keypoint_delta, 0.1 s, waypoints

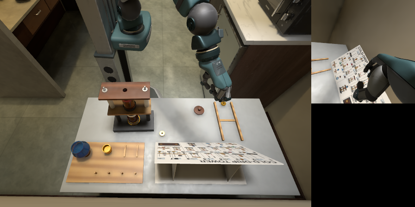R 190 424 302, 0 100 0, 51 0 -86, 19, tips 17 23 107, 17 71 107, 7 44 74. Base. Camera 787, 0 85 53, 100 1 0

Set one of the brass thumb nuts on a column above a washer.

R501500500496500504501500496t500500500i500500500m500500499 B500500534
